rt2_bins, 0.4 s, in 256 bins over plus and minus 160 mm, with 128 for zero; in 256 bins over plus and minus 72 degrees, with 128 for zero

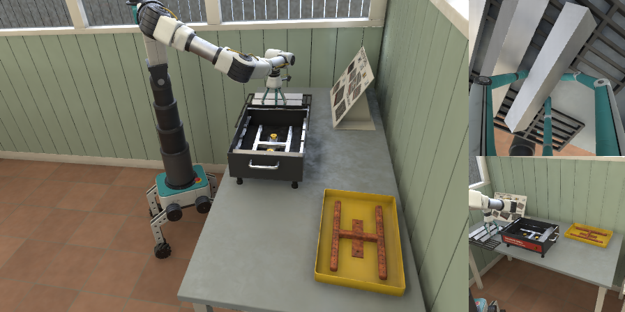R 546 -153 18, 0 0 -100, -49 -87 0, 66, tips 0 -47 199, 30 20 199, -29 20 199. Base. Camera -66 -1710 908, 19 80 -57, 95 -29 -9

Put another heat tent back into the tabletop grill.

0 128 128 153 128 128 128 181 128 128 128 128 128 128 128 128 128 128 128 128
